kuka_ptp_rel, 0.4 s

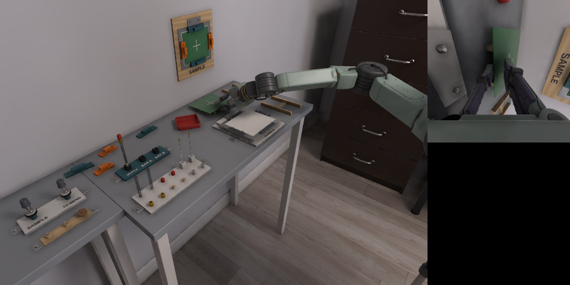R joints 39 95 -91 93 -133 58 -25, 970 86 32, 82 5 -57, 57 4 82, 21. Torso joints 608. Base. Camera 255 823 567, 59 -56 -58, -71 -71 -3

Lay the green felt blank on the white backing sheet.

PTP_REL {A1 -0.84, A2 2.56, A3 2.19, A4 -2.42, A5 4.24, A6 0.65, A7 -3.08}
GRIP(0.0)
